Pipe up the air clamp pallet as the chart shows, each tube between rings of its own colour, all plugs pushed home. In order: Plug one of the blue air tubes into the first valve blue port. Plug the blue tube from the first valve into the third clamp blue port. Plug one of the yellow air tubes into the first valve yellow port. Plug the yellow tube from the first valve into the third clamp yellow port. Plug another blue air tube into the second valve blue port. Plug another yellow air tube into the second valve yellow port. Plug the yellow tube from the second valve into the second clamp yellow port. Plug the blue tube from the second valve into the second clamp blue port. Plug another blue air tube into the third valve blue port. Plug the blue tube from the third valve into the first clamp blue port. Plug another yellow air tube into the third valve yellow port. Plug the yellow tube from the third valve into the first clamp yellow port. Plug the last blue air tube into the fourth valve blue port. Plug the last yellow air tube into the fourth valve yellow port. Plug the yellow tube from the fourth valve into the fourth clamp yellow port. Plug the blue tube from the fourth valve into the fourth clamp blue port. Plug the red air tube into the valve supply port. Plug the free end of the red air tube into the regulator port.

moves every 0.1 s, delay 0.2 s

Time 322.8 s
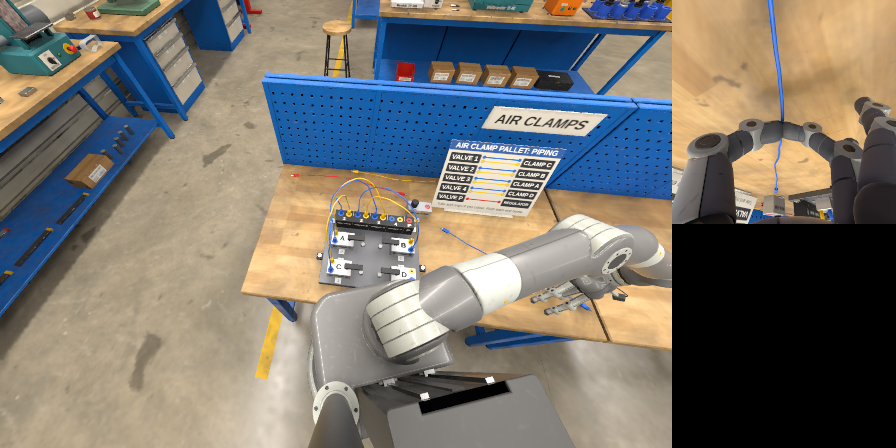C559 R691716316473595514439494421000t500488659i530594676m500505662r470594677e621608303

Rt500522483i500496501m500466470r500498501
Ri500497501m500465469r500498500
Rt500525481m500463465r500499500
Rt500525479i500498501m500462463r500501499
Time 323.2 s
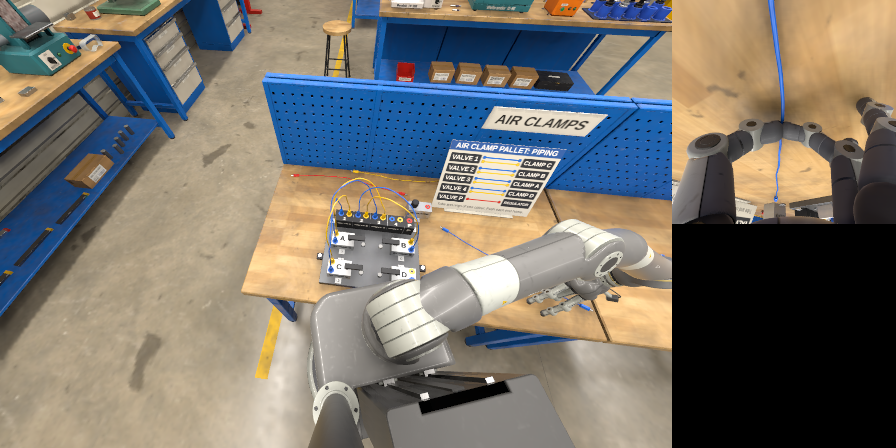C559 R691718316473595512439493421000t500488659i530596675m500505662r470593677e621610303

Rt500518485i500505498m500471473r500508496
Rt500502494i500514493m500494490r500520489
Rt500489500i500519489m500515498r500522487
R500501500t500486500i500521486m500519499r500522486
Rt500486501i500516488m500519501r500516489
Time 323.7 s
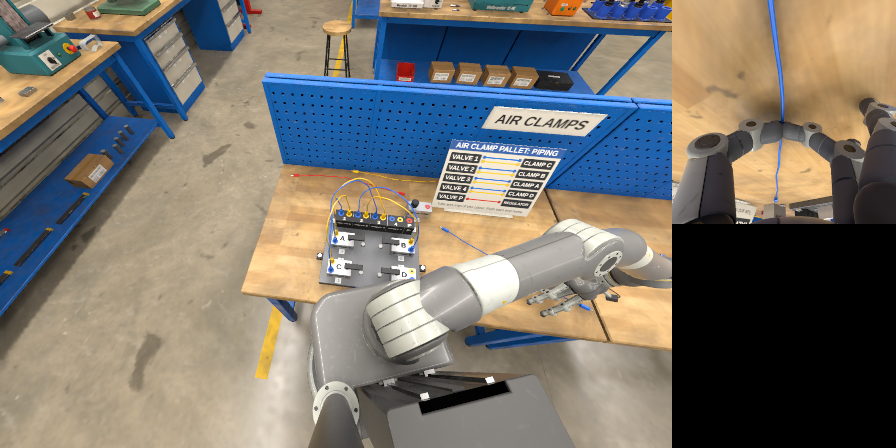C559 R691719316473595513439493421000t500487657i530605671m500506660r470605671e621610303

Rt500492500i500510492m500509501
Rt500497500
hold
hold
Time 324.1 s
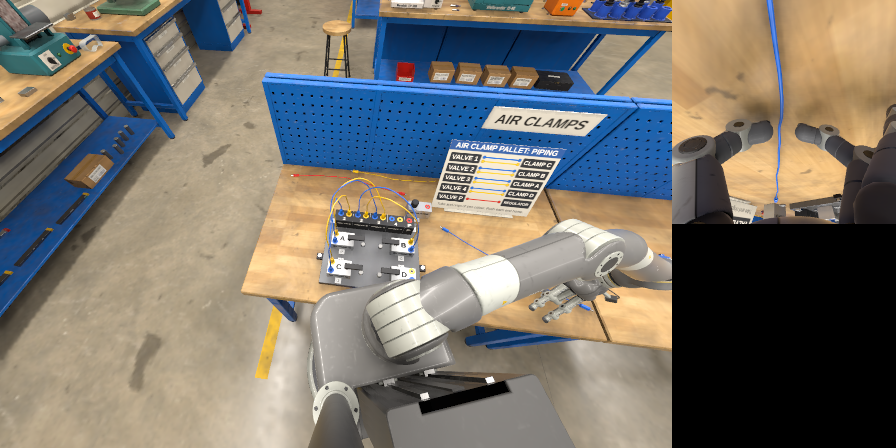C559 R691719316473595514439494421027t500474657i530624658m500524660r470624658e621610303

Rt500501500
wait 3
R499500500
R495498504499500501500
R489495510499499501500
R480493519499497502500
R470490527499496503500
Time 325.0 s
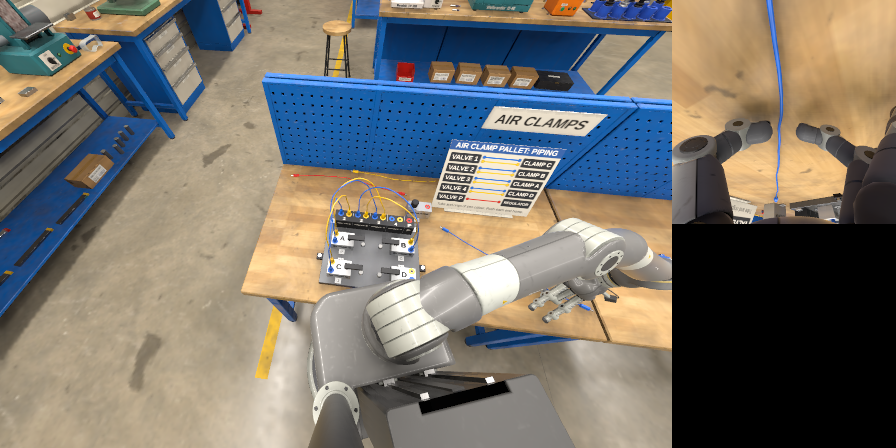C559 R690718318473595513439493421026t500475657i530624657m500524660r470624658e620608306

R462488534498496502500
R456487538498496501500
R453488539498497501500
R451490539499498500500
